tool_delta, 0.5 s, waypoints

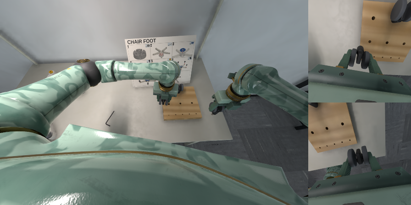R 300 448 201, 0 100 -3, 100 0 4, 46. L 53 495 276, 0 100 -1, 99 0 -11, 46. Base. Camera 617, 0 89 46, 100 0 0

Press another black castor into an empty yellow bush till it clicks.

R500500500500500500490 L489488500500501622490 B500500500
